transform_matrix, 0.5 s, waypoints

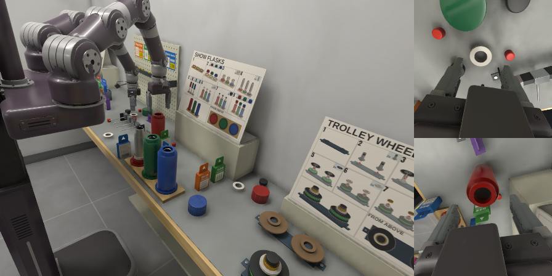R 465 69 194, -1 -1 -100, 100 -4 -1, 90. L 501 429 71, 0 0 -100, -52 -85 0, 68. Base. Camera -95 -855 598, 63 63 -46, 74 -66 10
right matrix: 0.042 0.999 -0.009 0.465 0.999 -0.042 -0.006 0.069 -0.007 -0.008 -1.000 0.194; gripper: 0.090
left matrix: 0.853 -0.521 -0.003 0.501 -0.521 -0.853 -0.003 0.429 -0.001 0.004 -1.000 0.071; gripper: 0.068
base: 0.000 0.000 0.000

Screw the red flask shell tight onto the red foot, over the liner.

right matrix: 0.042 0.999 -0.009 0.466 0.999 -0.042 -0.006 0.075 -0.007 -0.008 -1.000 0.097
left matrix: 0.854 -0.521 -0.003 0.502 -0.521 -0.854 -0.003 0.429 -0.001 0.004 -1.000 0.072
